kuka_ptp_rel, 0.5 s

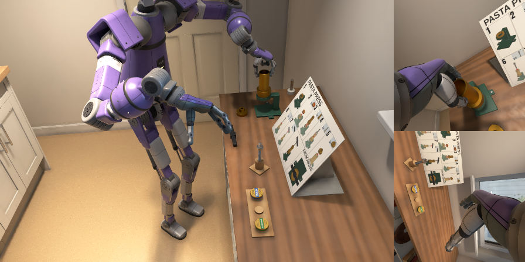R joints 43 54 -7 105 -122 71 129, 537 -369 371, 57 -40 -72, 57 82 0, 96, tips 15 -12 123, 21 106 124, 4 106 125, -13 107 122. L joints 59 67 -64 128 34 -95 97, 400 298 215, 0 0 -100, -75 -66 0, 45, tips 15 -17 124, 24 -77 125, 7 -76 126, -10 -40 66. Torso joints 531. Base. Camera 1013 -1019 1014, -49 62 -61, 82 56 -9

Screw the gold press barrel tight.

R: PTP_REL {A1 0.00, A2 0.00, A3 0.01, A4 -0.07, A5 0.03, A6 -0.03, A7 -0.06}
L: PTP_REL {A1 -2.14, A2 11.92, A3 0.03, A4 0.26, A5 6.25, A6 30.77, A7 -30.40}
L: GRIP(26.2)
L: SET_thumb({thumb_x 2.4, thumb_y -26.1, thumb_z -7.8})
L: SET_index({index_x -1.5, index_y 11.2, index_z -2.8})
L: SET_middle({middle_x -1.1, middle_y 10.4, middle_z -4.6})
L: SET_ring({ring_x 0.0, ring_y 0.2, ring_z -2.7})
